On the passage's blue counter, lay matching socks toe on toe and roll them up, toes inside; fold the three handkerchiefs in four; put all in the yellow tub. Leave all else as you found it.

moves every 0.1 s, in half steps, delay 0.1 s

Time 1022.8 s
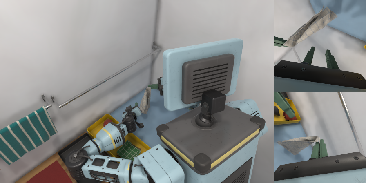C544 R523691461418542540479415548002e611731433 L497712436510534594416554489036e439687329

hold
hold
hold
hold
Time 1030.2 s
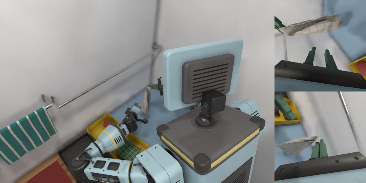C544 R523691461418542540479415548002e611731433 L498714437511536593452583473030e441694329

L505508503495488468500
L505510503495488468500
L508510504494488470500
L508508504494488470500
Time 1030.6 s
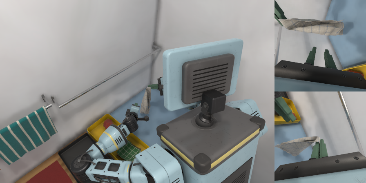C544 R523691461418542540479415548002e611731433 L500716438512537592478592466027e443699329

L509510501495488468500
L508510499495488468497
L510510499496488470500
L513512500496488470496
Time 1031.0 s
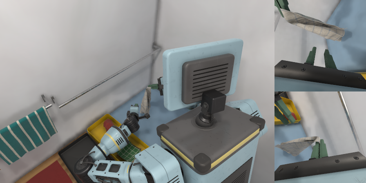C544 R523691461418542540479415548002e611731433 L502719438513538592503592462027e445704329

L515512499496488470500
L512512498496488470500
L513512496495488468500
L515512495495486468500
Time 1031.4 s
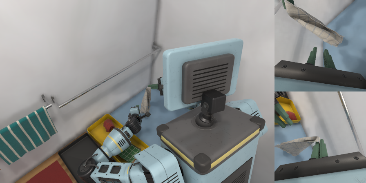C544 R523691461418542540479415548002e611731433 L505721438513537592528588460023e448710329

L518514496496486470500e517528501
L518514496496488470500e517528501
L516514497496488470497e518530498
L516514497496488470500e522532497
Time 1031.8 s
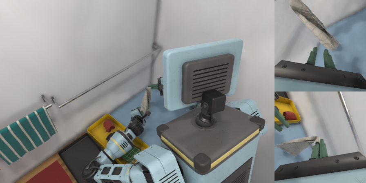C544 R523691461419542540479415548002e611731433 L508724437513537592551577461023e451717329

L516512497496486470500e524532496
L516512497495486468500e526532495
R500500500 L516512497495488468500e527534493
L515512499498490469500e528534488
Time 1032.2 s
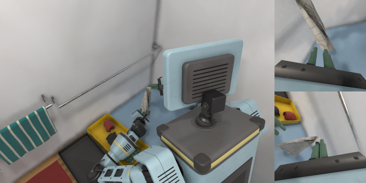C544 R523691461418542540479415548002e611731433 L512727436513537592571561465020e456724328

L516514499500490470500e530536488
L516514499500490470500
L518514498500490468500
L516512499500488468500
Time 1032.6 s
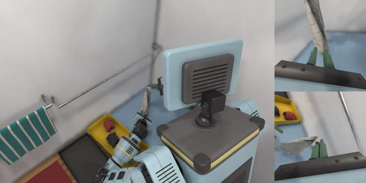C544 R523691461419542540479415548002e611732433 L515730436514535593584546470020e463731325

L517512501500488468500
L519514500500490470500
L519514500500490470500
L519512500500490468497
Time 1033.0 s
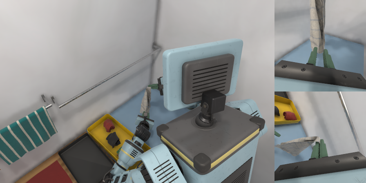C544 R523691461418542540479415548002e611731433 L519733436514531594595522478020e471738323

L519512500500488468500
L516514499500490470500
L510508499501494483500
hold
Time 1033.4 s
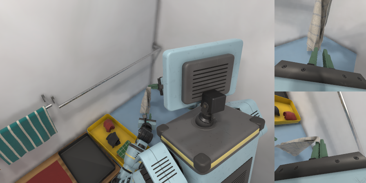C544 R523691461418542540479415548002e611731433 L522736436514528595599502485017e481745319

hold
L500500500500500500500
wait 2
L501504510
L503506520
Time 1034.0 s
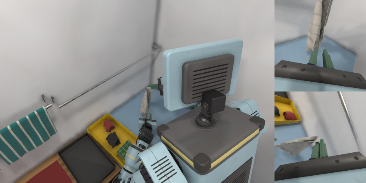C544 R523691461418542540479415548002e611731433 L523736436513528595599500486017e482746319

L504506524
L504506524
L504508524
L504506524
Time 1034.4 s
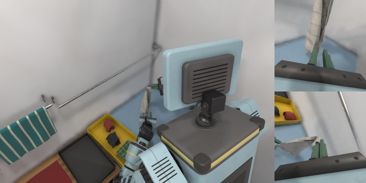C544 R523691461419542540479415548002e611731433 L523737441513528595599500486017e484746323

L503506522
L503506520
L502504512
hold
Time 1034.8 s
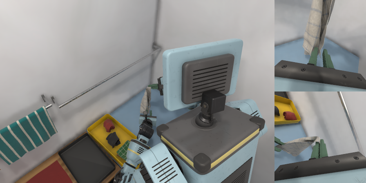C544 R523691461418542540479415548002e611731433 L524739445513528595599500486017e485746327

L500500500
hold
hold
hold
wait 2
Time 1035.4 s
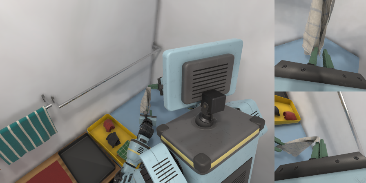C544 R523691461418542540479415548002e611731433 L524739446513528595599500486017e485746327

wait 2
L500500500500500500494
hold
L500500500500500500494
L500500500500500500497
hold
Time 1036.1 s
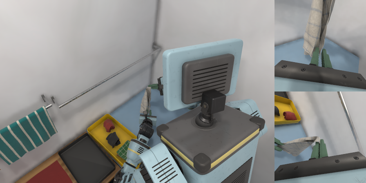C544 R523691461418542540479415548002e611731433 L524739446513528595599500486010e485746327

hold
L500500500500500500497
hold
hold
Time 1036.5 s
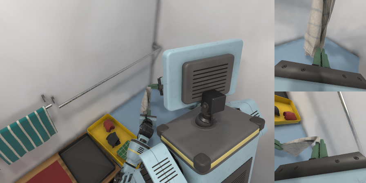C544 R523691461418542540479415548002e611731433 L524739446513528595599500486002e485746327

hold
L500500500500500500497
hold
hold
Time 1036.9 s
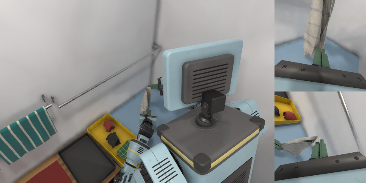C544 R523691461418542540479415548002e611731433 L524739446513528595599500486002e485746327

L500500500500500500504
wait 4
R510504505501504497500 L489498499498502511500
R520508510501506496500 L480496496494504521500
R525510513501508496500 L475494496492504526500e455472517
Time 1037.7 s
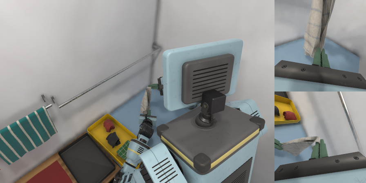C544 R524691461419543541479415548002e611732433 L523738446513529595599503486002e484745327

R525512513501508496500 L475494496490504527500
R525512513502508493500 L478492497490504527500
R525512513502508493500 L478492497492504526500
R523512511502510493500 L478492499492504526500
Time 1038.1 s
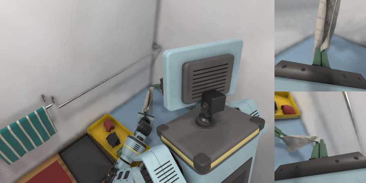C544 R529694464423545545479415549002e615732434 L518737445510537592596521482002e475740331

R522514509500510494500 L478490499492504526500
R520514510502508493500 L480488498492504526500
R520514510503508495500 L480490498492504526500
R520514508503508495500 L481490500489504525500
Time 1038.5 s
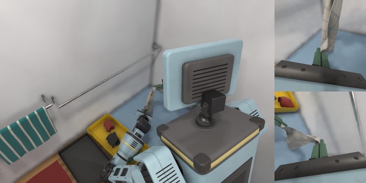C544 R534696466429548551478416550002e617733434 L514735444504544590590537477002e470734335

R519514506500508494500 L484490501489504525500
R519514506500508494500 L484488503492504526500
R517516507503508495500 L484486503492504526500
R517518507503508495500 L486486503492504526500
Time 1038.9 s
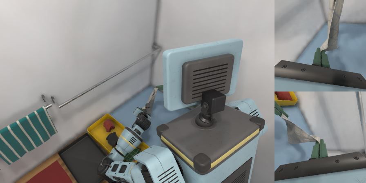C544 R538699468434551555478416550002e620734433 L510732445498550587581552472002e466729340

R516516505502510493500 L487484504492506526500
R516518503500510494500e513500500 L487482504492506526500
R516518503501508496500 L487480504492504526500
R518520502503508495500 L489478504492504526500
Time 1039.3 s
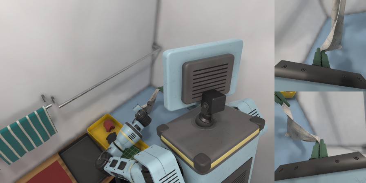C544 R541703469440553560478417551002e622734432 L507729445491554584568564465002e463723345

R518522502502508493500 L489476504490504527500e490464533
R516522503500508494500 L489474504492504526500
R513522502500508494500 L489476504492504526500
R513522502503508495500 L489478506491504524500
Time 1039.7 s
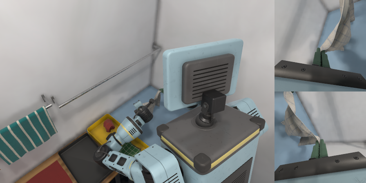C544 R545708469446555564477417552002e625736431 L504724446483557580554574459002e461716351

R513522502503508495500 L487478506491504524500
R511524502502510493500 L489482506492504526500
R510524503502510493500 L490484508492504526500
R508522504500508494500 L488488508492504526500
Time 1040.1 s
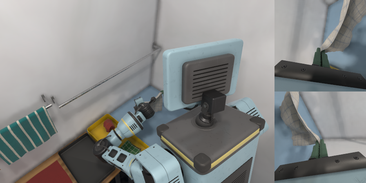C544 R548713470453556568477418552002e627737429 L502719447474558577538580453002e461710357

R508520506501508496500 L490494508491504524500
R505514503 L494496506495502516500
hold
hold
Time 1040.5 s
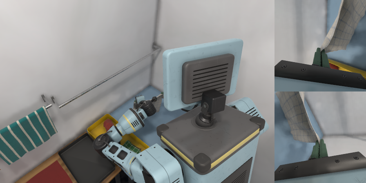C544 R549717471458557571477418553002e628739427 L500718449467558575524582448002e461706361

hold
hold
hold
hold
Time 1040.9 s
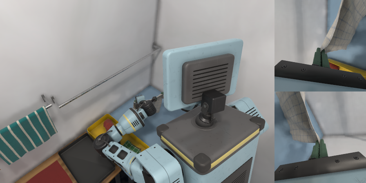C544 R549717471458557571477418553002e628739427 L500717449467557575523582448002e461706361

hold
hold
hold
hold
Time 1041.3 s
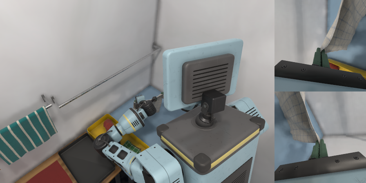C544 R549717471458557571477418553002e628739427 L500717449467557575523582448002e461706361

hold
hold
hold
hold
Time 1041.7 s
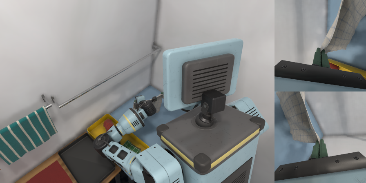C544 R549717471458557571477418553002e628739427 L500717449467557575523582448002e461706361

hold
hold
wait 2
R498504507499500498500 L498504507
R494508513 L496508512497500499500
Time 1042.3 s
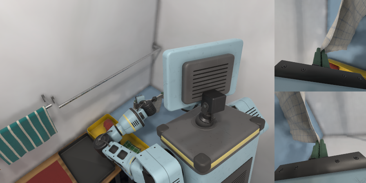C544 R549717471458557571477418553002e628739427 L500717449467557575523582448002e461706361

R492510515497500499500 L492512515
R493512517e502496506 L491512518497500499500
R491514518497500499500e501494508 L493514517497500499500
R492516520495500497500 L494516519495500497500
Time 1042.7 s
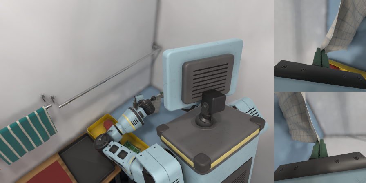C544 R548719474459559570476419554002e628738428 L498720452467559574524581446002e462706361

R490520520493500498500 L493518522495500497500
R490522520495500497500 L491520522495500497500
R490522520495498497500 L490522520493500498500
R491522522495498497500 L491522522493500498500
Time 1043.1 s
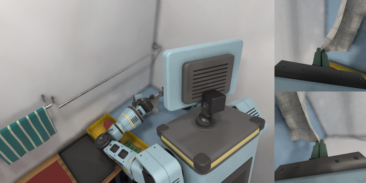C544 R546723478460562568475422557002e627737429 L497724457468562572525579444002e463707363

R491522522495500497500 L491522522495500497500
R491522522492500496500 L491524522494500496500
R489522523492500496500 L489524523492500496500
R489524523493500498500 L489522523493502498500
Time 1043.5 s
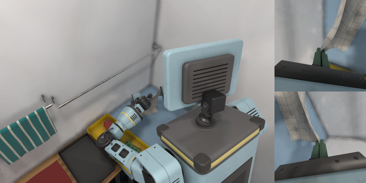C544 R544728483461566564473425560002e625737430 L495729461469566569527575440002e465707364

R491524522495500497500 L491522522493502498500
R491524522494500496500 L491522524492500496500
R489522523492500496500e491490511 L491522524494500496500
R489524523493500498500 L489524523495500497500
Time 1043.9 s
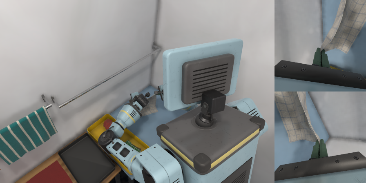C544 R542732487463569562472428563002e623736430 L493733466471570566528572436002e467707367

R491524522493500498500 L491524522493500498500
R490522520492500496500 L491524522492500496500
R491520522494500496500 L491522522492500496500
R491522522495500497500 L491522522495500497500e511490515
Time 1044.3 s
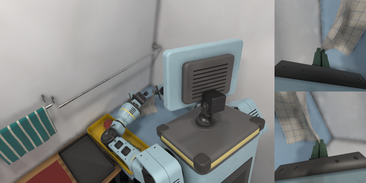C544 R539738493464574557470433568002e620734432 L490739471473574561530567432002e470706370

R491522522495500497500 L490520520495500497500
R490522520493500498500 L490520520495500497500
R490522520493500498500 L491520522493500498500
R490520520495500497500 L491520522495500497500
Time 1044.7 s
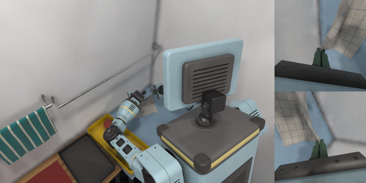C544 R537743497466577554469437571002e617733433 L488743476474577558531564430002e473705373

R490520520495500497500 L493520522495500497500
R492522520494500496500 L490522520495500497500
R493520522495500497500 L490520520493500498500
R492518520495500497500 L492518520495500497500
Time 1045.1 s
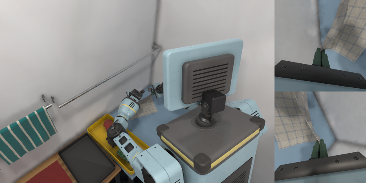C544 R535747502468580551468440573002e614731435 L486748480476580555533560427002e477704377

R495512510 L496510512
hold
R500500500 L499500498498500501500
L499500498
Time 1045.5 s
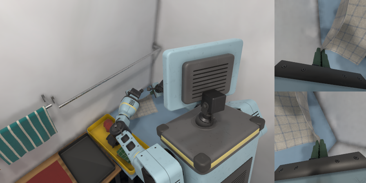C544 R534750504469581549467442575002e611729436 L485750483477582553533558426002e480703379

hold
R500500500498500501500
R499500498
R501504489 L499504492
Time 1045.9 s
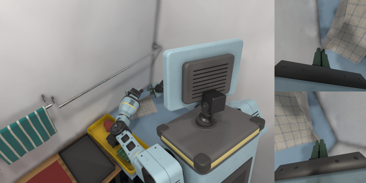C544 R534750505468581549467442575002e611729436 L485750483477582552533557425002e481703379

R503508478500502500500 L499510484499500503500
R503510472500504500500e511514490 L499514479497502503500
R503512472500504500500 L501510478497502503500
R504512475499504498500 L501512478
